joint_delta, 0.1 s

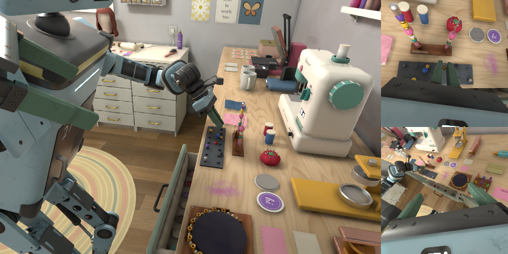R joints 36 81 59 136 -55 94 35, 268 -319 411, 62 48 -62, 49 -86 -17, 110. L joints 75 42 -53 121 -138 83 44, 539 160 104, 60 -21 -77, -33 -95 0, 11. Torso joints 441. Base. Camera 406 -601 529, 3 86 -50, 100 -1 4

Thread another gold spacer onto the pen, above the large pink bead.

R500500500500500500500500 L564452512447531544488497 B500500500
